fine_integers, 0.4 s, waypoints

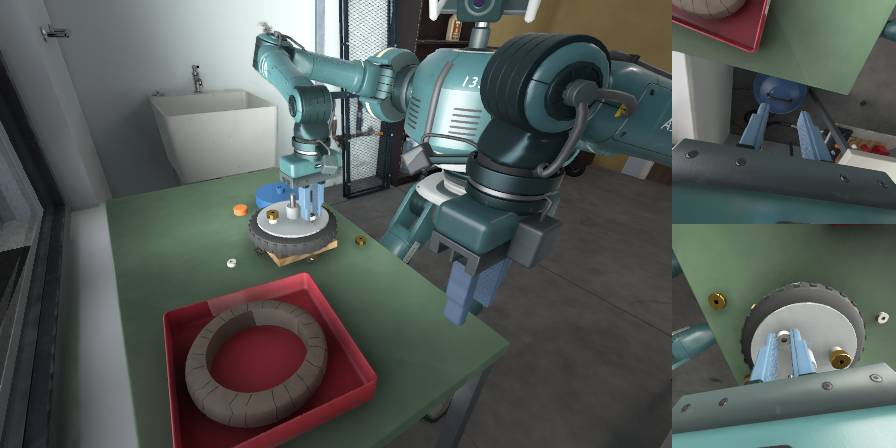R 431 -58 86, 0 -1 -100, 100 -5 0, 16. L 507 319 173, -1 1 -100, -99 10 1, 36. Base. Camera 781 415 412, -57 -64 -52, -76 65 3
43140,-5810,8629,22723,21621,-126,1644,50735,31887,17264,21059,-23294,-166,3643,0,0,0

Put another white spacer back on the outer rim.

43139,-5812,7729,22718,21639,-92,1264,50746,31879,17266,21058,-23296,-164,3643,11,8,3
